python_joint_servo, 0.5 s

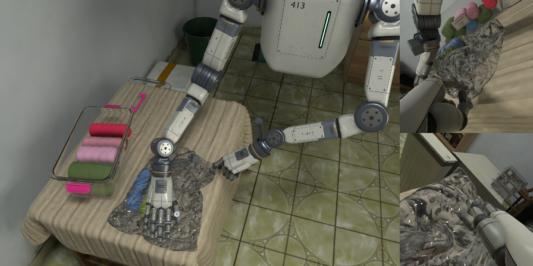R joints 14 16 8 48 -124 35 117, 478 -295 494, 12 1 -99, 95 29 12, 29, tips 55 104 74, 27 143 96, 4 153 101, -18 145 97, -40 123 85. L joints 34 10 -99 78 -4 -27 51, 293 -144 526, 9 -16 -98, -47 87 -18, 0, tips 32 -78 94, 29 -110 121, 5 -40 64, -10 -38 58, -22 -38 55. Torso joints 443. Camera 979 1 1458, -65 -23 -72, -31 95 -2
right.servo_j([0.250, 0.286, 0.138, 0.846, -2.156, 0.609, 2.034])
right.gripper.move(0.029)
right.move_thumb(0.055, 0.104, 0.074)
right.move_index(0.027, 0.143, 0.096)
right.move_middle(0.004, 0.153, 0.101)
right.move_ring(-0.018, 0.145, 0.097)
right.move_little(-0.040, 0.123, 0.085)
left.servo_j([0.587, 0.177, -1.721, 1.353, -0.069, -0.468, 0.898])
left.gripper.move(0.000)
left.move_thumb(0.032, -0.078, 0.094)
left.move_index(0.029, -0.110, 0.121)
left.move_middle(0.005, -0.040, 0.064)
left.move_ring(-0.010, -0.038, 0.058)
left.move_little(-0.022, -0.038, 0.055)
torso.move(0.443)

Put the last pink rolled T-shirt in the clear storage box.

right.servo_j([0.256, 0.286, 0.135, 0.834, -2.172, 0.610, 2.051])
right.gripper.move(0.027)
right.move_thumb(0.056, 0.104, 0.074)
right.move_index(0.027, 0.143, 0.097)
right.move_middle(0.002, 0.149, 0.107)
right.move_ring(-0.018, 0.145, 0.098)
left.servo_j([0.575, 0.171, -1.714, 1.329, -0.082, -0.452, 0.900])
left.move_thumb(0.033, -0.078, 0.095)
left.move_ring(-0.010, -0.037, 0.059)
left.move_little(-0.022, -0.037, 0.055)
